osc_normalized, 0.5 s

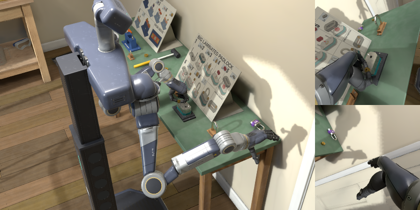R 496 -433 183, 50 -29 -82, 84 39 37, 96, tips 15 -12 123, 21 106 124, 4 106 125, -13 107 122, -28 104 102. L 403 131 54, 0 1 -100, -77 64 0, 5, tips 18 -32 105, 18 -61 108, 6 -44 69, -10 -42 62, -22 -40 56. Base. Camera -299 -1254 1346, 30 71 -64, 90 -42 -5

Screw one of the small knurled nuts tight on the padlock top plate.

[0.000, 0.000, 0.000, 0.000, 0.000, 0.000, -1.00, 0.000, 0.000, 0.000, 0.000, 0.000, 0.000, 0.000, 0.000, 0.000, 0.000, 0.000, 0.000, 0.000, 0.000, 0.000, 0.000, 0.000, 0.000, 0.000, 0.000, 0.000, 1.00, -0.019, -0.038, -0.010, 0.009, 0.043, -0.016, 0.000, 0.000, 0.000, 0.000, 0.000, 0.000, 0.000, 0.000, 0.000, 0.000, 0.000, 0.000]
